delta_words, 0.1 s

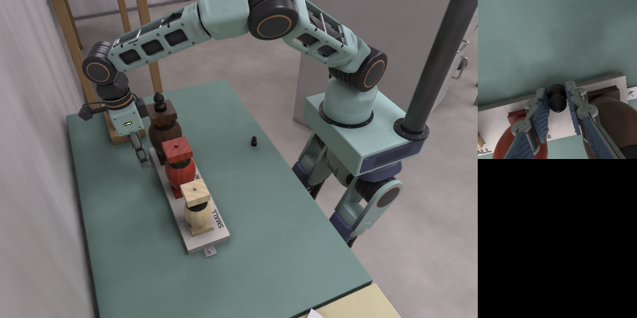R -250 674 689, 10 99 4, -40 1 92, 23. Base. Camera 1673, 0 70 71, 100 0 0

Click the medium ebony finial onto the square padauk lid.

R right 6 up 52 near 3 tipaway 0 close 10
